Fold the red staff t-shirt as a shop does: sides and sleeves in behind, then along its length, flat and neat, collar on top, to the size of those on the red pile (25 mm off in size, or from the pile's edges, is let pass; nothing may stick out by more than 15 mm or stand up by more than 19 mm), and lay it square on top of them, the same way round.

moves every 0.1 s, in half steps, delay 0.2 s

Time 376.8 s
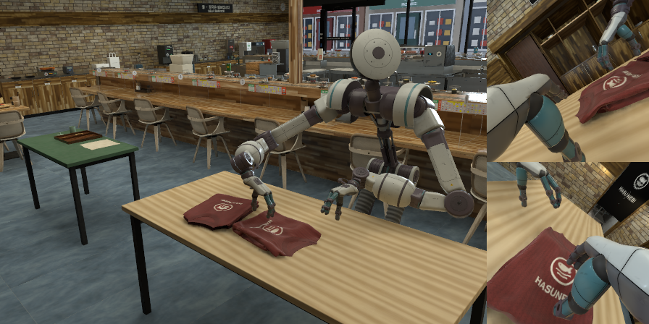C517 R515702698499600494566496425090t521503653i530613655m506613655e527652825 L595704687461582458554557561119t521514651i529372654m505369654e729687665

R500500500498500501500
L500500500
hold
hold
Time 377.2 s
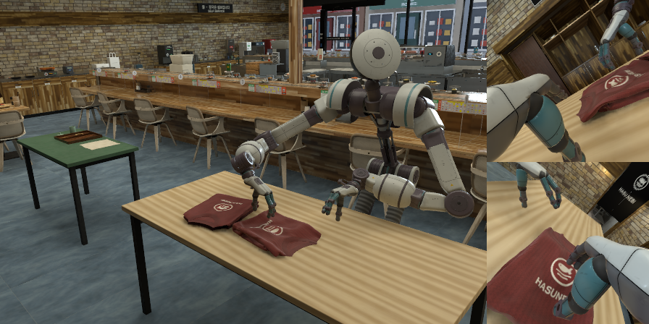C517 R515701698499600494566496425090t521503653i530613655m506613655e527652825 L595704687461581457554558561119t521514651i529372654m505369654e729687665

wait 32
R500500500500502500500t500498500i500502500m500503500 L496498498502500499500
R500502500502504499500t500494500i500506500m500506500 L492496495502502496500
R501502502502506499500t500491500i500509500m500509500 L488492496502504496500
R501502502500508500500t500490500i500507501m500510500e499494510 L485490495504504495500
R501502502500510500500t500490499i500506500m500511500e499494513 L481488493506504494500
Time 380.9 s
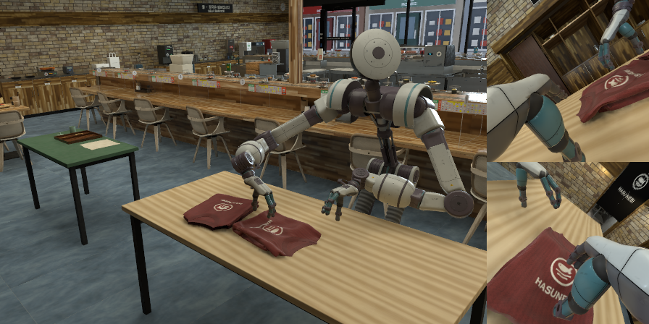C517 R515702698499600494565496424099t521498653i530618655m506618655e527652826 L594704687462582458555557561119t521514651i529372654m505369654e728687664

R501504502500512500500t500493499i500507499 L476486489507506493500
R499506503502514499500 L471486488508508490500e471486474
R499504503502516499500 L468486487508508490500e467484471
R499504503500518500500 L467488486510508489500
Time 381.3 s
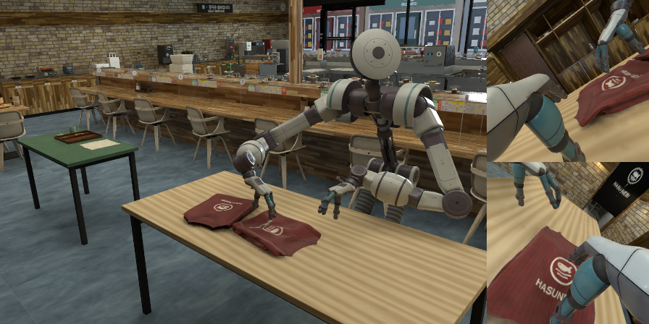C517 R515702699499600495559496419119t521487652i530628654m506630655e527652828 L590701685464586463560551561119t521514651i529372654m505369654e723685661

R502506503500518500500 L467490486510508489500
R499502503499518498500 L467490486511510491500
R499504503502518499500 L467494486509510492500
R501506502502516499500 L465496487508508490500
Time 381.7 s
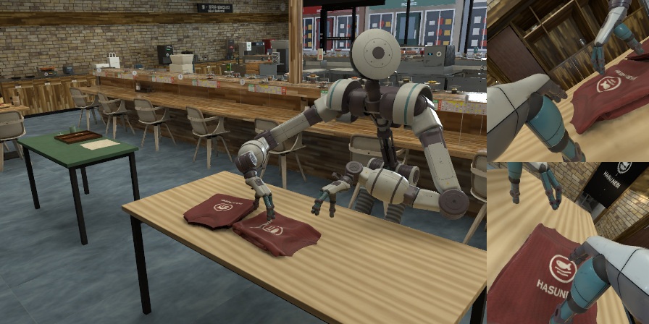C517 R515703699499600496547497412119t521486652i530628654m506630655e528652832 L583699683469591471568542560119t521514651i529372654m506369654e716682656

R502506503500516500500 L465496487510508489500e463484479
R501506504500518500500 L462494486510508489500e463480476
R499504503502518499500 L464498485510508489500e465482480
R501504502502516499500 L464500488508508490500
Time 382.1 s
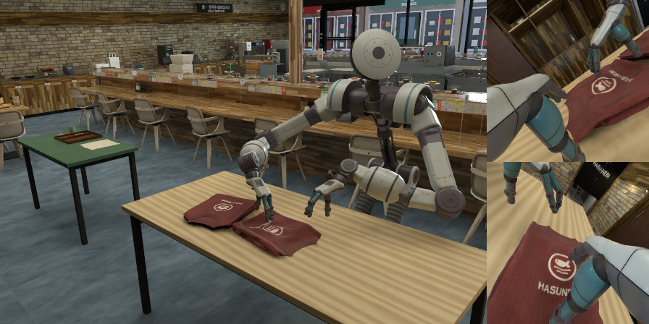C517 R515705700499600497534497406119t521486652i530628654m506630655e528652835 L574698680476595480575531558119t521514651i529372654m506369654e708679652

R501506502500516500500 L464502488508508490500
R499504503500518500500 L462504489508506490500
R501504504502518499500 L461508492510506489500
R501504504502518499500 L460512493508506487500
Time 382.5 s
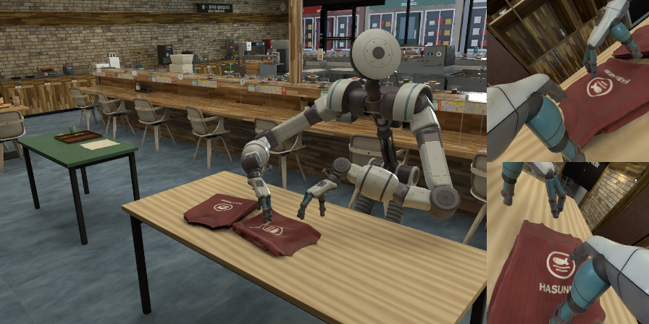C517 R516706700499600498524498403119t521486652i530628654m506630655e529652837 L568699678482597486580523556119t521514651i529372654m506369654e700677649

R501504502500516500500 L458512494507506488500
R499506503500516500500 L459516496507506488500e455490496
R501506502502516499500 L459518496508506490500e457490497
R501504502502516499500 L462520496506506491500
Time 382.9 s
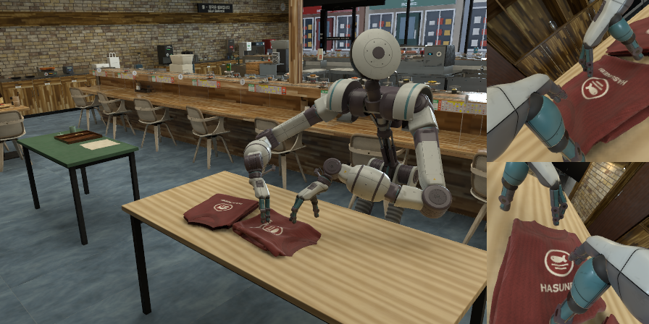C517 R515707701500600499509499400119t521486652i530628654m506630655e530653839 L558702677491599494584511553119t521514651i529372654m506369654e690675649

R501502502500514500500 L466520499506504491500
R499502503501512502500 L473516499506504494500
R501504502501508502500 L476512499504504495500
R503502501500506500500 L483510499502502496500
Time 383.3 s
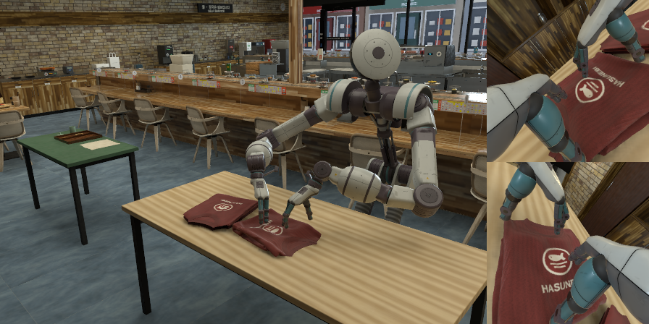C517 R515707702500600499500499400119t521486652i530628654m506630655e531654840 L552706677498600498586503550119t521514651i529372654m506369654e682674649

R501502502500504500500 L488508500
R498500501500502500500
R500500500 L497500499500500500500
hold
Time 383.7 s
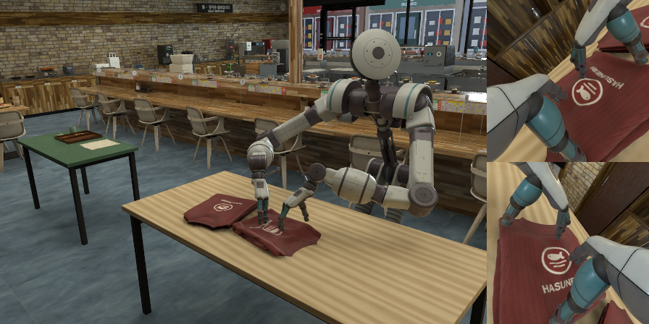C517 R516708702500600500495500400119t521486652i530628654m506630655e531654841 L549708677500600500587500549119t521514651i529372654m506369654e679674650

L500500500
hold
hold
hold
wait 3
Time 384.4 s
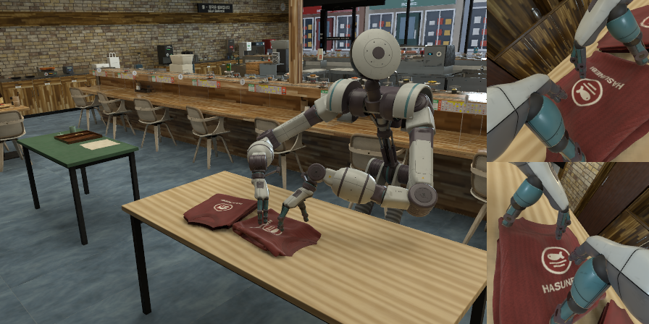C517 R516708702500600500495500400119t521486652i530628654m506630655e531654841 L549708677500600500587500549119t521514651i529372654m506369654e679674650

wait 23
R500502500 L500502500
R500506500e497496499 L500504500
R500510500 L500508500
R500510500 L500512500
R500512500 L500514500
R500514500 L500514500
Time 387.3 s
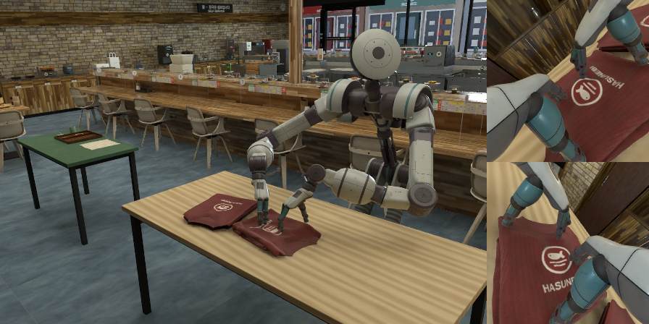C517 R516709702500600500495500400119t521486652i530628654m506630655e531654841 L548709677500600500587500549119t521514651i529372654m506369654e680675651

R500516500 L500516500
R500516500 L501516502
R500514500497502499500 L501516502499500503500
R500514500 L500516500
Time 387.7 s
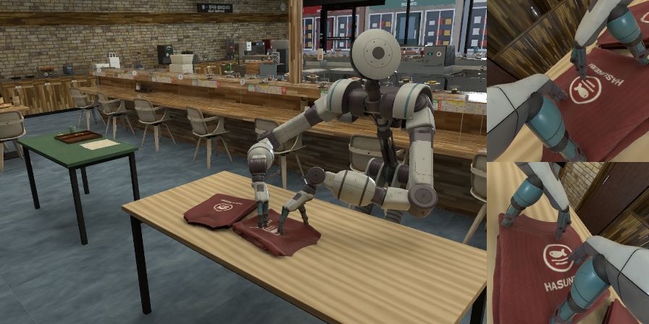C517 R516713702500600500495500400119t521486652i530628654m506630655e532655840 L549713677500600500587500549119t521514651i529372654m506369654e680676652

R501516502 L502516499
R500516500 L500514500e503498498
R500516500 L500514500
R500512500 L500512500
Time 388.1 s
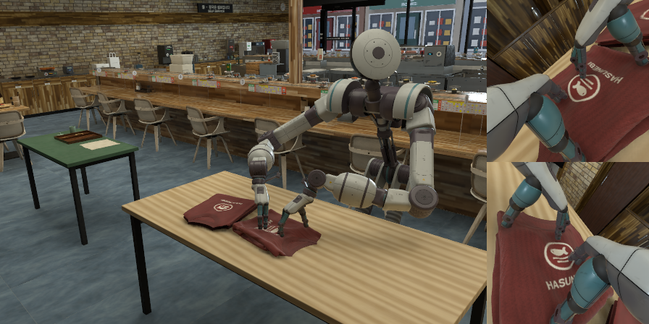C517 R516716702500600499494499400119t521486652i530628654m506630655e533656841 L549716677499600500587501549119t521514651i529372654m506369654e682677652

R501510502 L500510500
R500506500 L500506500
L500504500
Lt501500500
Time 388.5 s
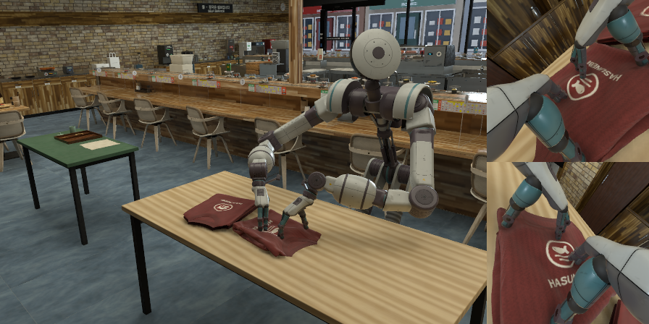C517 R516718702500600498494498400119t521486652i530628654m506630655e533657841 L549718677499600500587501549119t521514651i529372654m506369654e682677652

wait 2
Rt501500500m501500499 Lm501501500
R498502501
Lt500500499
R498502501
Lt500498499
Rt500500499 Lt500496501
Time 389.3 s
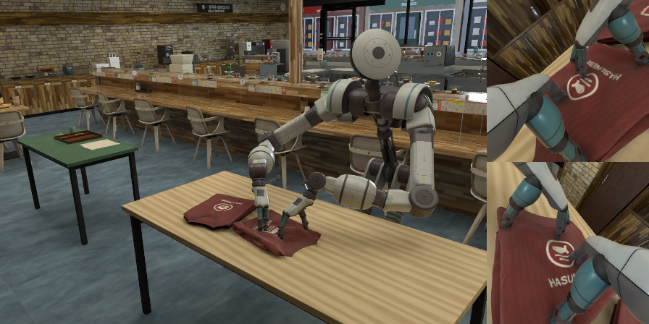C517 R516718702500600498494498400119t522486652i530628654m506631654e533657841 L549718677499600500587501549119t522513651i529372654m506370654e682677652

Rm499499501 Lt501496501m500501500
Rt500501500
Rt500503501
Rt500505501 Lt500499501m499500501
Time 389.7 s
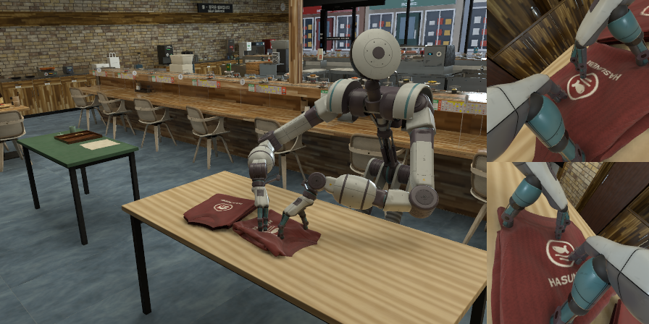C517 R516718702500600498494498400119t522486651i530628654m506630654e533657841 L549718677499600500587501549118t522510651i529372654m506370654e682677652

hold
Lm499500500
Lt500499500
hold
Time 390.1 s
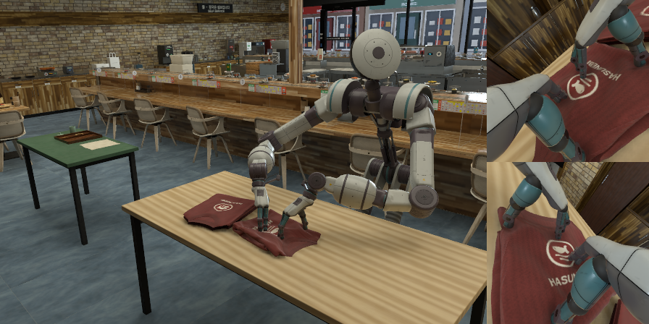C517 R516718702500600498494498400118t522491652i530628654m506630655e533657841 L549718677499600500587501549118t522509652i529372654m505370654e682677652

Rt500501500
Rt500501501
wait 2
Lm501500500
Rt500500499
hold
Lt499499500
Rt500498500
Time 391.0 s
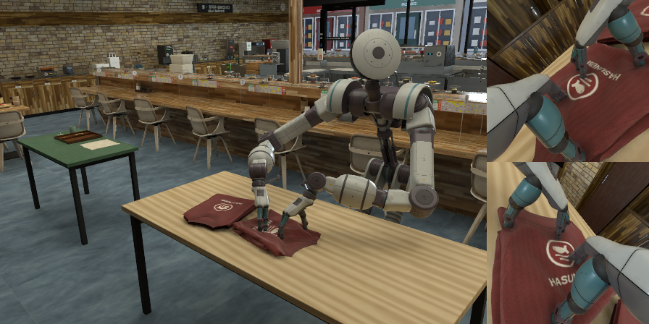C517 R516718702500600498494498400117t522492652i530628654m506630655e533657841 L549718677499600500587501549118t522509652i529372654m506370654e682677652

Rt500496500 Lm500501500
Rt500496500
hold
Rt500498500 Lm499500500
hold
Rt500499500
Lt501500500
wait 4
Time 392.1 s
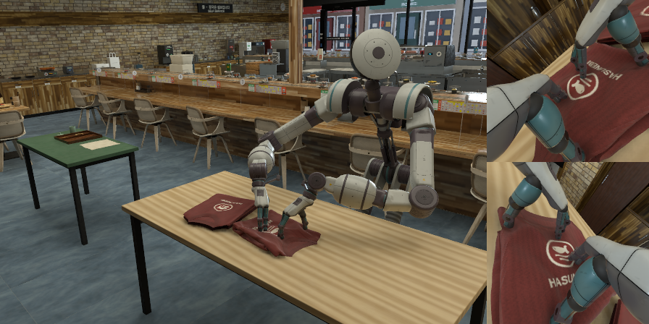C517 R516718702500600498494498400119t522486652i530628654m506630655e533657841 L549718677499600500587501549118t522509652i529372654m505370654e682677652

Rt500500499
R500502500 L500504500
R500506500 Lm500500501
R500508500t500499500 L500506500
Rt500500501 L500506500
R498506501500500500500 L500506500i501498499m501501500
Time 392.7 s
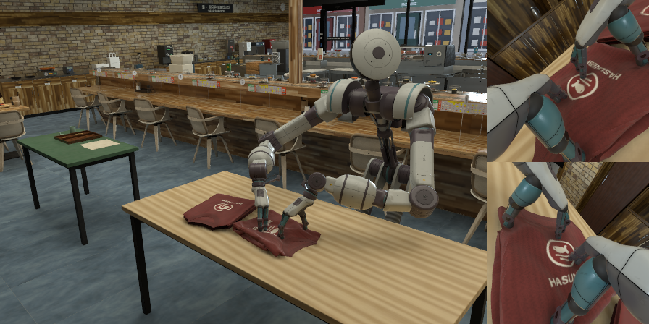C517 R516719702500600498494498400119t521486651i530628654m506630655e533657841 L549718677499600499587501549118t522509652i529372654m506369655e682677652

Ri500502499 L500504500500500500500i501497499
hold
R500502500m501500500
Ri500504499 Lt500499500i500497499
